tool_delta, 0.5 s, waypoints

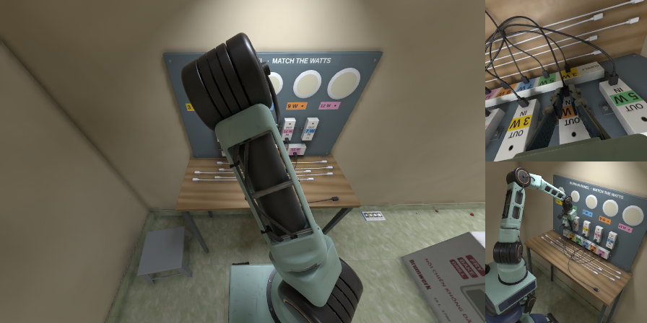R 6 502 632, -1 93 37, -100 0 -2, 16. Base. Camera 684, 0 72 69, 100 0 0

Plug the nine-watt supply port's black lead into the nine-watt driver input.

R502498499500500500510 B500500500
